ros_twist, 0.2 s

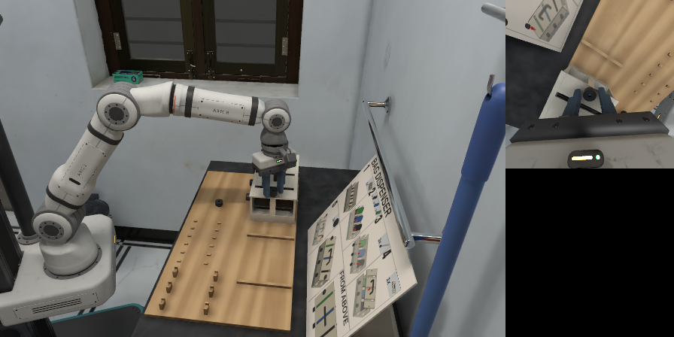R 642 -151 948, 0 0 -100, -98 -20 0, 33. Base. Camera 337 -988 1551, 24 82 -51, 96 -28 0

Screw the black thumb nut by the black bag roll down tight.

twist: {linear: {x: 0.001, y: 0.001, z: 0.002}, angular: {x: 0.00, y: 0.00, z: 2.08}}
gripper: {position: 0.033}
cmd_vel: {linear: {x: 0.000, y: 0.000}, angular: {z: 0.00}}
